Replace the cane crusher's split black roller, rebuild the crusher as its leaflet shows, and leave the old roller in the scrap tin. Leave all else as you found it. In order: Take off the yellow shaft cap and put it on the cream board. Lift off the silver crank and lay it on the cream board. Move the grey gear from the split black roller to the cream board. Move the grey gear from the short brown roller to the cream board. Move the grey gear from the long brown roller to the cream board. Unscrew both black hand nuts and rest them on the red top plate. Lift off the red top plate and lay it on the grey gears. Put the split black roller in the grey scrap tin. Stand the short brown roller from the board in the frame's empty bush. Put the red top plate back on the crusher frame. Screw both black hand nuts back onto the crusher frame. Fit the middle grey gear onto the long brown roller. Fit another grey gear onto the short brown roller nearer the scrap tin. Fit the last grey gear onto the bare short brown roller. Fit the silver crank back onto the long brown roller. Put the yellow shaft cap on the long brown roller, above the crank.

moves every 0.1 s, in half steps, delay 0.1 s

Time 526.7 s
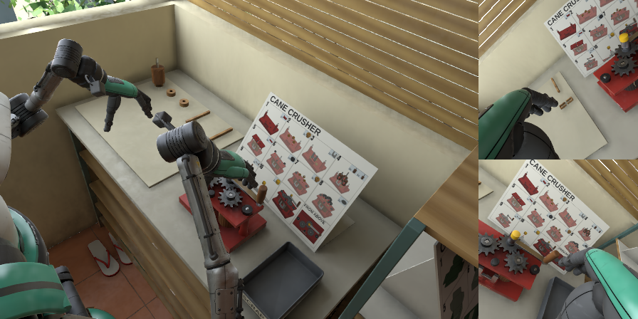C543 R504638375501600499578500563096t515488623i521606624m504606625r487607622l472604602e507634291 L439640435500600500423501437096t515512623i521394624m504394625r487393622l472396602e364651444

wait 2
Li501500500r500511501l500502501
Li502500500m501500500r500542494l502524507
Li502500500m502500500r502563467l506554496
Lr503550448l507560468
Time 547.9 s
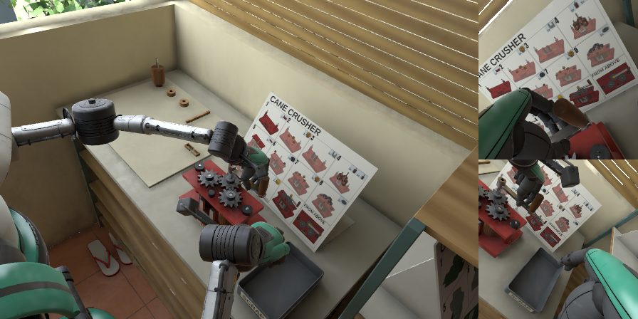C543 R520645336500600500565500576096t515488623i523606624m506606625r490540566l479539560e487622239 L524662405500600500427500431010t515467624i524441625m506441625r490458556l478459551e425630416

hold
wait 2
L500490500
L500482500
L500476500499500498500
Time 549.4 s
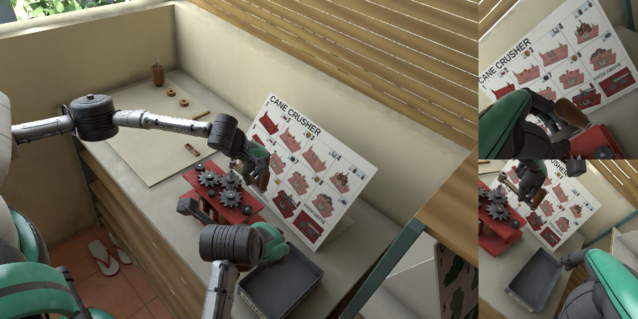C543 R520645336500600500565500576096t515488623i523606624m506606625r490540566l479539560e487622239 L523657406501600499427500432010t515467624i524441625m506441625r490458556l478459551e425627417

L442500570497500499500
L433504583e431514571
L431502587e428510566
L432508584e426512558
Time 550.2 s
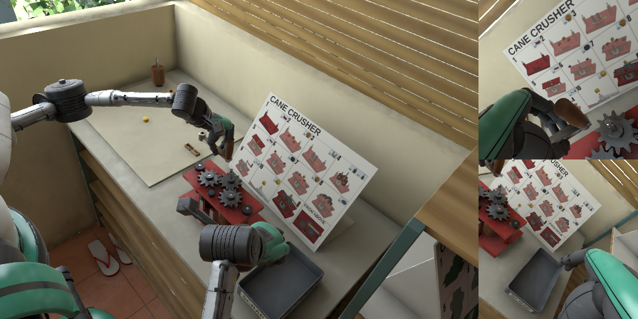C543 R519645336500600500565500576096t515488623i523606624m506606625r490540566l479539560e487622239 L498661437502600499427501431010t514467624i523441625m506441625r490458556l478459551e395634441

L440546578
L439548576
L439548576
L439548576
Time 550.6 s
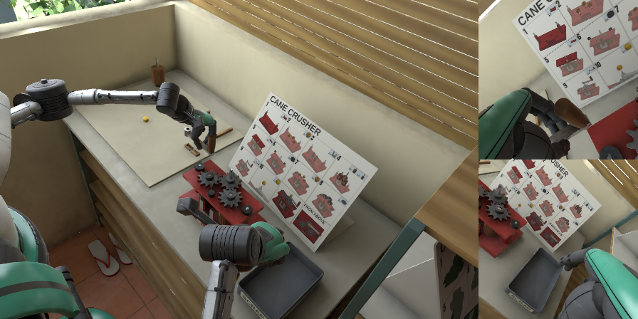C543 R520645336500600500565500576096t515488623i523606624m506606625r490540566l479539560e487622239 L487670451502600499427500431010t514467624i523441625m506441625r490458556l478459551e384637445

L437548577e430506510
L437548577e431502507
L437548577502500499500
L439548576
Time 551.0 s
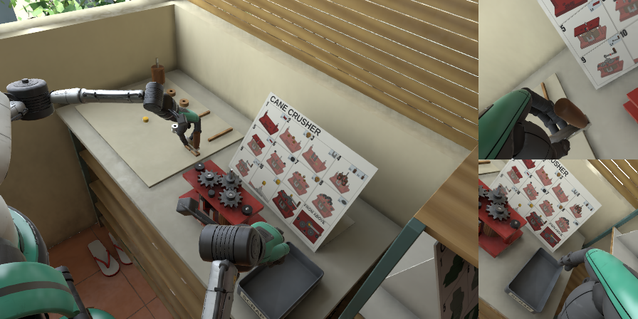C543 R519645336500600500565500576096t515488623i523606624m506606625r490540566l479539560e487622239 L474680467502600499427500431010t514467624i523441625m506441625r490458556l478459551e370639447

L439548576
L439546576
L439548573
L449554561
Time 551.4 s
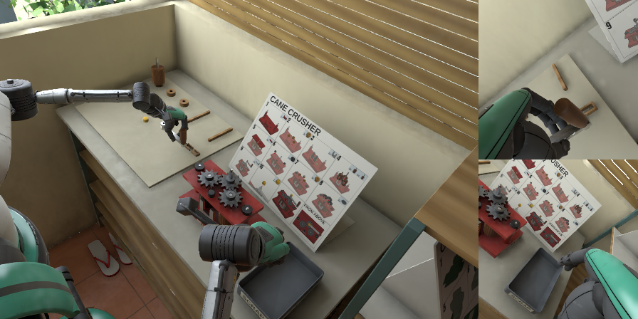C543 R519644336500600500565500576096t515488623i523606624m506606625r490540566l479539560e487622239 L461691485502600500427501431010t514467624i523441625m506441625r490458556l478459551e358641447

L460558549
L477552526
L490540510
L500520500
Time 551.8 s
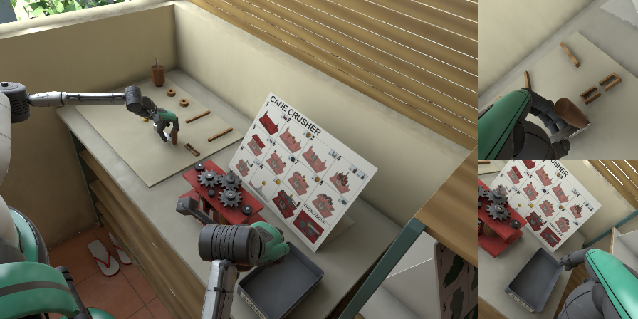C543 R519644336500600500565500576096t515488623i523606624m506606625r490540566l479539560e487622239 L454702493502600499427501431010t514467624i523441625m506441625r490458556l478459551e356643446

L500506500
hold
hold
Lt500484495i499508498m500508497
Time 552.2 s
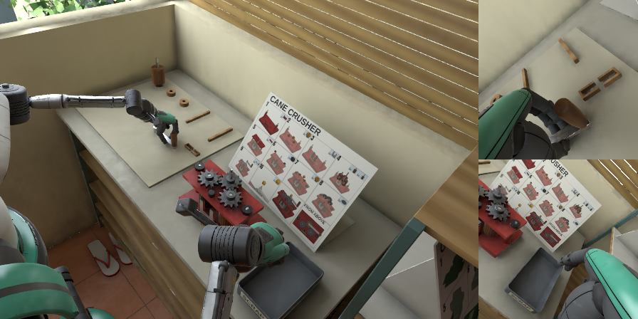C543 R519644336500600500565500576096t515488623i523606624m506606625r490540566l479539560e487622239 L454704493502600500427501431010t514467624i523441625m506441625r490458556l478459551e356644446

L499508498t500495499i500503499m500503499
Lt500501500i500499500m500499500
L499508498t500501500m500499500
Lt500502500i500498500m500498500
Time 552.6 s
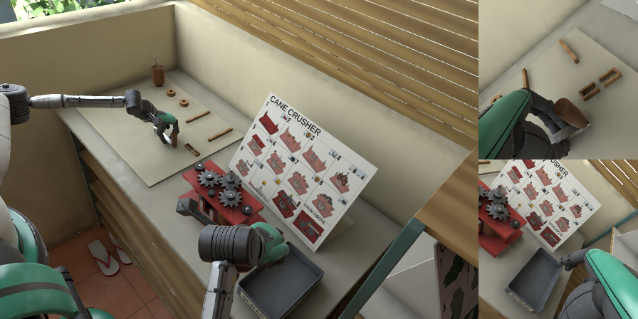C543 R519645336500600500565500576096t515488623i523606624m506606625r490540566l479539560e487622239 L454704493502600500427502431013t514468624i523440625m506440625r490458556l478459551e356644446

Lt500503500i500498500m500498500
Lt500507500i500494500m500493500r500501501l500501501
Lt501514501i500487500m500486500r500503503l501502503
Lt501520501i500481500m500481500r500502506l501502505
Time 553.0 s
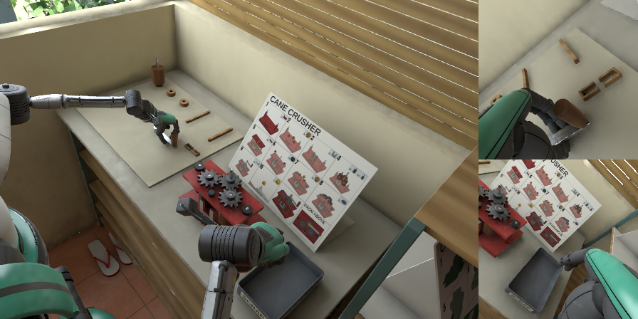C543 R519645336500600500565500576096t515488623i523606624m506606625r490540566l479539560e487622239 L454704493502600500427502431019t514470623i523436625m506436625r490458557l478459551e356644446

Lt501519500i500483499m500484499
Lt501516500i501494500m501491500r500500503
Lt500512500i501502501m501502501r500500502l500500502
Li500505501m500505501r500500502
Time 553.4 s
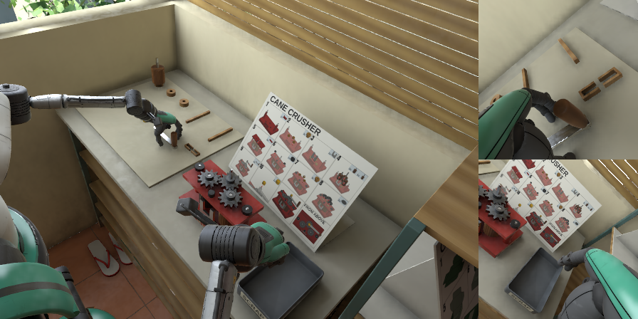C543 R519645336500600500565500576096t515488623i523606624m506606625r490540566l479539560e487622239 L454704493502600500427502431053t516487624i524419625m506418624r490460562l479461556e356644446

Lt499497501i500504500m500504501r500500504l500500503
Lt500492501m500504500
L498508496498500501500t500493500
L499504498t500494500m500503500
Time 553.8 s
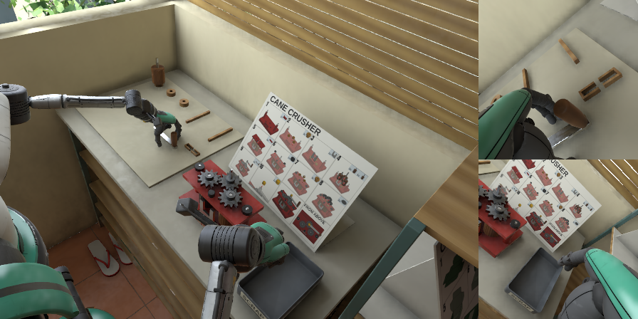C543 R519644336500600500565500576096t515488623i523606624m506606625r490540566l479539560e487622239 L454704493502600500427502431052t515490624i524424625m506422625r490460566l478461559e356644446

L500488500t500494500e497488504
L500464500t500494500
L500430500t500492499i500504499m500504499r500500499
L501406497t501484498i499508499m500508498r500500497l501500498
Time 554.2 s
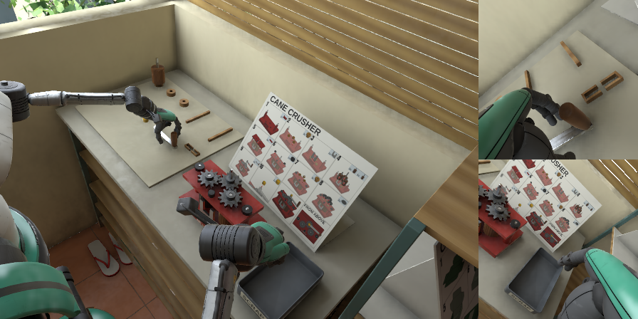C543 R520645336500600500565500576096t515488623i523606624m506606625r490540566l479539560e487622239 L454699493502600500427501431044t515484624i524424625m506424625r490460566l478461559e355642446

L507398487t500501500i500499500m500499500r500499500l501500500
L515406474500502500500r500500501l500500501
L531432447500504500500t499508501
R500500500 L545458424499504503500
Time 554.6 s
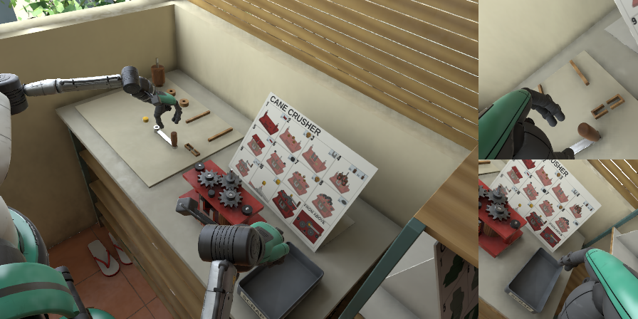C543 R519644336500600500565500576096t515488623i523606624m506606625r490540566l479539560e487622239 L456680489503600500427502432041t515481624i524425625m506424625r490460566l479461559e355637447

L553474408499506503500e534496504
L554478405501506502500e538496503
L552480406500506500500e542498502
L554480405500506500500
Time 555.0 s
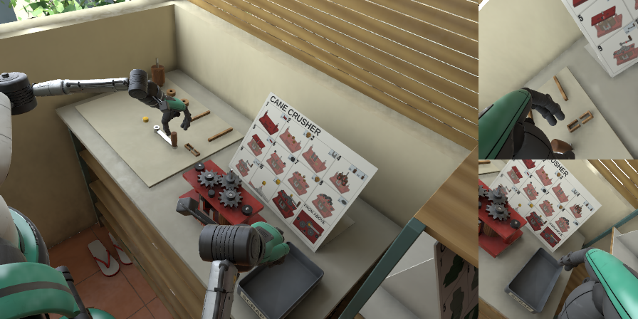C543 R519644336500600500565500576096t515488623i523606624m506606625r490540566l479539560e487622239 L466675471501600501424501435044t515483624i524424625m506424625r490460566l478461560e360636448

L553480408498506501500
L553478408499506503500
L552478406499506503500
L554478405500506500500
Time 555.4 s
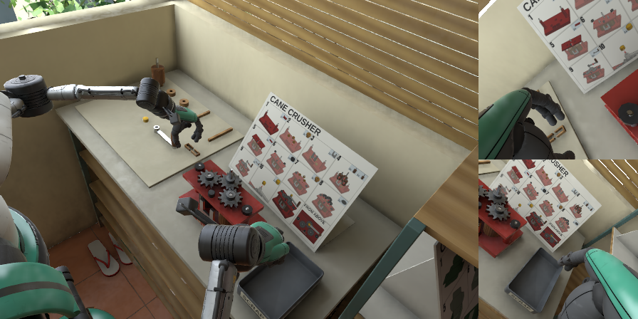C543 R519644336500600500565500576096t515488623i523606624m506606625r490540566l479539560e487622239 L477670453501600500422500438044t515483624i524424625m506424625r490460566l478461560e371637448

L552478406500506500500e566494487
L553478408500506500500e568490484
L550480412501506502500e571490480
L548486415e569494477
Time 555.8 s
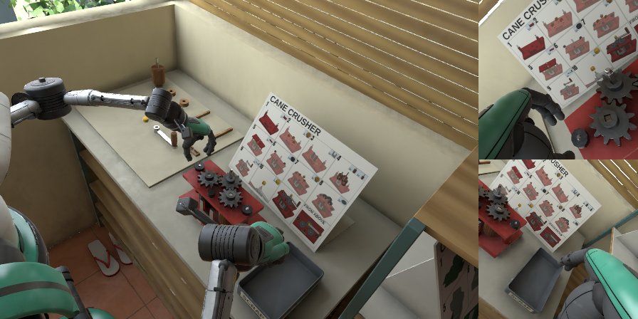C543 R519644336500600500565500576096t515488623i523606624m506606625r490540566l479539560e487622239 L487666434501600500419500441044t515483624i524424625m506424625r490460566l478461560e385636445

L538490432500504500500
L528492451
L514498475
hold
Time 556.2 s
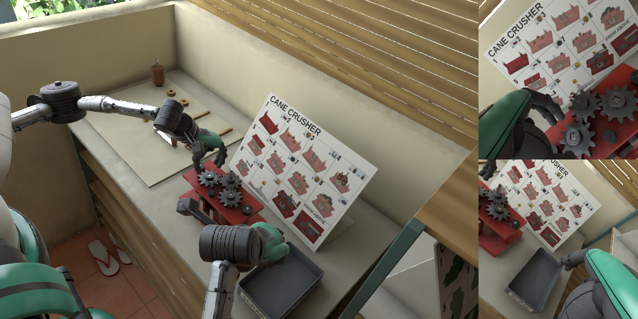C543 R519644336500600500565500576096t515488623i523606624m506606625r490540566l479539560e487622239 L495664421500600500418500443044t515483624i524424625m506424625r490460566l478461560e396635441

hold
hold
L500514500t500494500i500504500m500505500
L500530500500502500500
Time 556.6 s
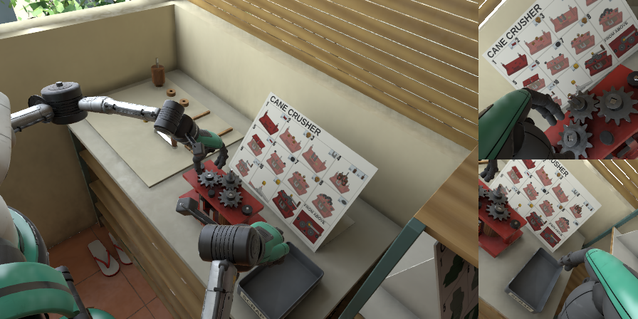C543 R519644336500600500565500576096t515488623i523606624m506606625r490540566l479539560e487622239 L495665421500600500418500443042t515482624i524425625m506425625r490460566l478461560e397636440

L500540500t500495500i500504500m500505500
L501536502t500497500i500504500m500504500
L501522502t500497499i500501500m500501500
Lt501490498i499504500m500504499r500500498l501500498
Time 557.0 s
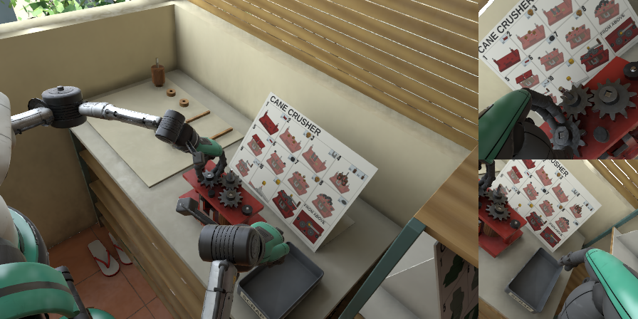C543 R519644336500600500565500576096t515488623i523606624m506606625r490540566l479539560e487622239 L495672421500600500417500444031t515476624i524430625m506430625r490460566l478461560e396639440

Lt500499500i500499500m500501500r500499500l501500500
Lt500493499i500504499m500504499r500500499l500500499
Lt501486496i499507498m500507498r500500497l500500498
Lt501484495i499509498m500508497
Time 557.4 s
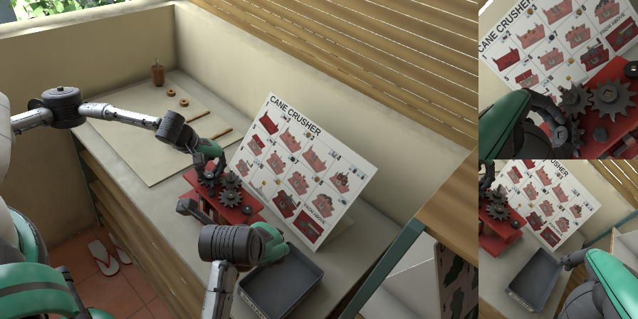C543 R519644336500600500565500576096t515488623i523606624m506606625r490540566l479539560e487622239 L495672421500600500418500443023t515471623i523432624m506434624r490460565l479461559e396639440

Lt501490498i500505500m500505499r500500497l501499497
L500500500t500492498i500504500r500500497
Ll501499498
L500502500t500491497m499506498r500500497l500500498
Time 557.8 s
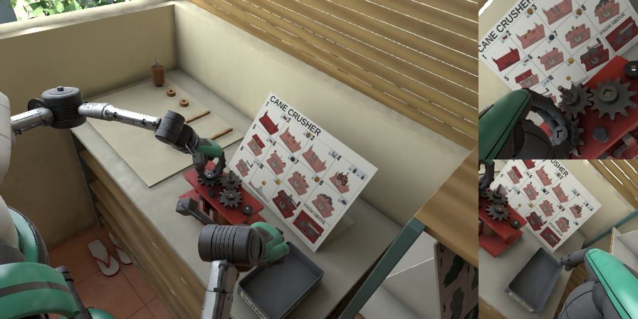C543 R519644336500600500565500576096t515488623i523606624m506606625r490540566l479539560e487622239 L495672421500600500418500443019t516469623i524435625m507434625r490460561l479460555e396639440

Lt501489497i499505499m499507498l500500498
Lr500499497l500500498
Lt501486496i499506498m500508497l500499498
Lt501484495i499507498m500509497
Lt501482495i499508498r499499499l500499499
Lt501482494m500509497l500499499
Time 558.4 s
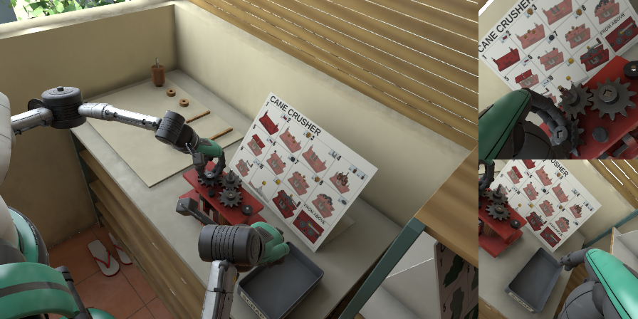C543 R519644336500600500565500576096t515488623i523606624m506606625r490540566l479539560e487622239 L495672421500600500417500443018t516469623i523436625m506435625r490458557l478458551e396639440

L500496500r500499499
L500488500m500510496r500498499
L500472500t500486496i499506498m500509497
L500460500t500488496m500508497
L500456500t500486496m500509497
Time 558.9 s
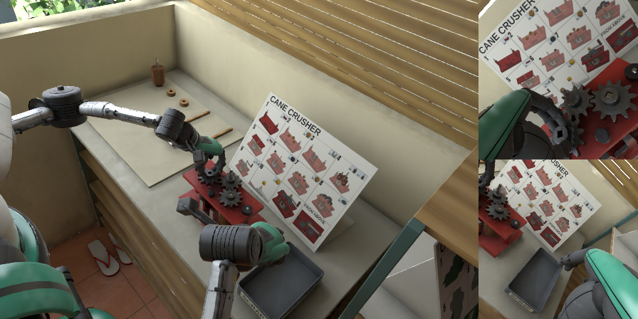C543 R520645336500600500565500576096t515488623i523606624m506606625r490540566l479539560e487622239 L495668421500600500418500443018t515469624i523436625m506435625r490457556l478458551e397637440

L500460500t501483494i499507498m499510496
L500474500t501482494i499508498
Lt501481494i499509498m500511496e501488502
Lm500511496
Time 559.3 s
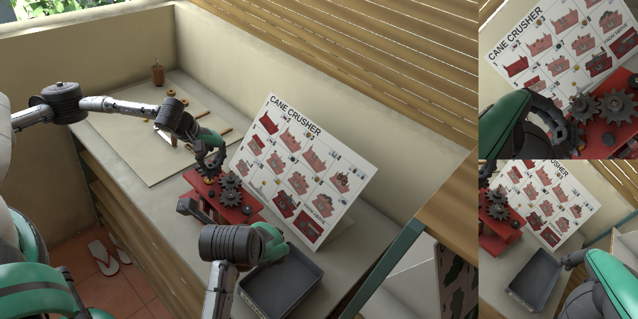C543 R519644336500600500565500576096t515488623i523606624m506606625r490540566l479539560e487622239 L495663421500600500417500444018t515469623i523436625m506435625r490457556l478458551e398635440

hold
hold
L483498516500498500500
L468500533500496500500
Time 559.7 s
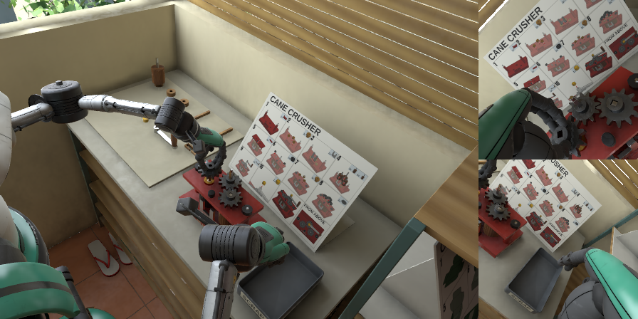C543 R520645336500600500565500576096t515488623i523606624m506606625r490540566l479539560e487622239 L494663422500600500418500443018t515469624i524437625m506435625r490457556l478458551e397634441

L446504556500494500500
L433508570500492500500
L424514579500490500500
L424520579498490501500e411500520
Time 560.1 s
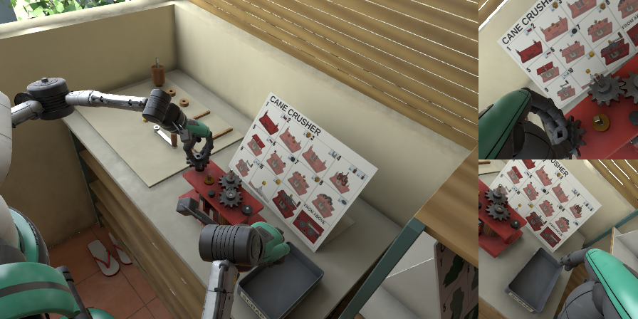C543 R519644336500600500565500576096t515488623i523606624m506606625r490540566l479539560e487622239 L482665435500600500421500439018t515469624i524437625m506435625r490457556l478458551e382636446

L426528578498490501500e411498516
L426534578501490502500
L428538577501490502500
L428536577500490500500
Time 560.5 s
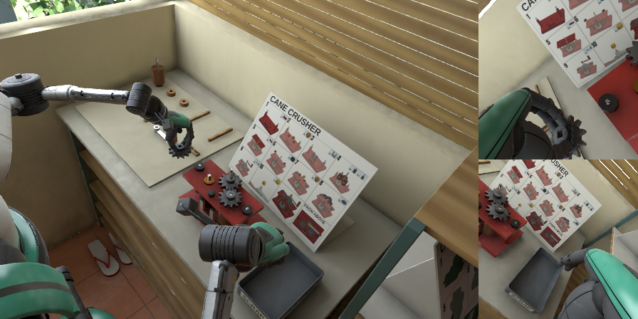C543 R519645336500600500565500576096t515488623i523606624m506606625r490540566l479539560e487622239 L467672451500600500425500434017t515469624i524437625m506435625r490457556l478458551e365636448

L428538577500492500500
L428538577500492500500
L428538577500490500500
L428538577500490500500
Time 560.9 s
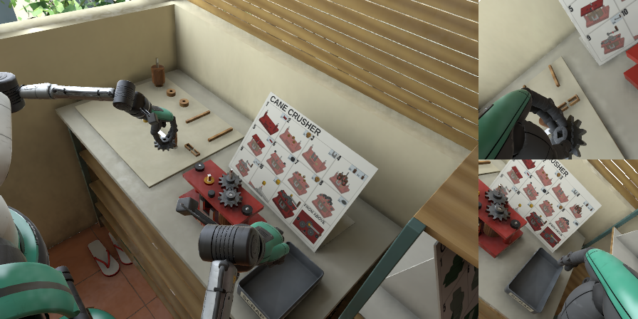C543 R519644336500600500565500576096t515488623i523606624m506606625r490540566l479539560e487622239 L455679465500600500429500430017t515469624i524437625m506435625r490457556l478458551e353636447

L427538575500490500500
L427538575500490500500
L428538577500490500500
L428538577501490502500
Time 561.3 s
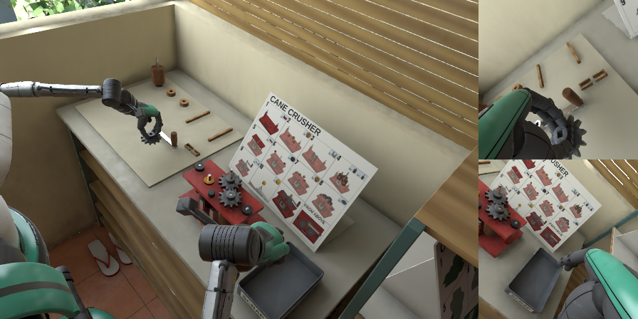C543 R519644336500600500565500576096t515488623i523606624m506606625r490540566l479539560e487622239 L440687480500600500434500425017t515469624i524437625m506435625r490457556l478458551e341634444

L432542573501492502500
L438546563500492500500
L459548542
L479544520
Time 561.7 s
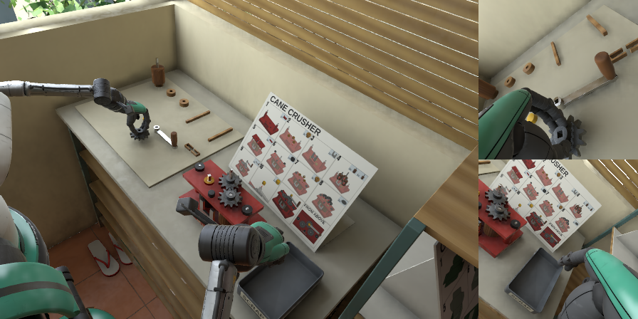C543 R519644336500600500565500576096t515488623i523606624m506606625r490540566l479539560e487622239 L427696494500600499438499421017t515469624i524437625m506435625r490457556l478458551e335633442

L496526505t500482494m500512495e503500501
L500508500e504492503
Le500498500
hold
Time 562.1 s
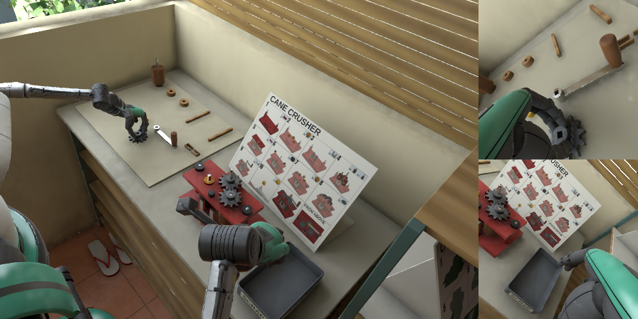C543 R519644336500600500565500576096t515488623i523606624m506606625r490540566l479539560e487622239 L426701496500600500438500421017t515469624i524437625m506436625r490457556l478458551e335633442

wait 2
Lt500491498i499504499m500506498
Lt501500500i500500501m500501500
Lt500501500i500499500m500499500
Lt500501500i500498500m500498500
Lt500501500i500498500m500498500
Lt500502500i500497500m500497500
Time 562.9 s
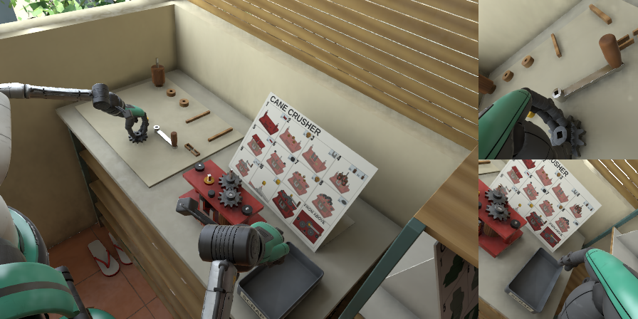C543 R519644336500600500565500576096t515488623i523606624m506606625r490540566l479539560e487622239 L426701496500600500438500421022t515471624i524435625m506433625r490457556l478458551e335634442

Lt500509500i500491500m500491500r500502504l500501503
Lt500510500i500488500m500489500r500501503
Lt500508500i500491500r500502507l501502506
Lt500504500i500496500m501495500r500500504l500501503
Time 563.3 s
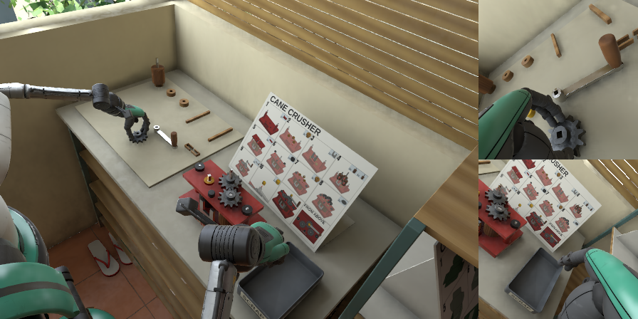C543 R519644336500600500565500576096t515488623i523606624m506606625r490540566l479539560e487622239 L426701496500600500438500421042t515481624i524424625m506423625r490459560l478460555e335634442

Lr500500504l500500503
Li500501500r500500502l500500502
L500490500r500500502
L500468500
L511448487m500502500r500501501l501500501
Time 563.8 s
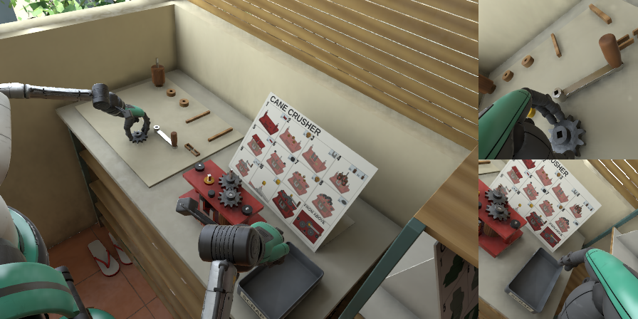C543 R519644336500600500565500576096t515488623i523606624m506606625r490540566l479539560e487622239 L426700496500600500438500421045t515482624i524424625m507421625r490459564l478460558e334633442

L532436467500504500500r500501501
L550440446500508500500
L565450431500512500500m500501500r500500501l500501501
L572460423500512500500
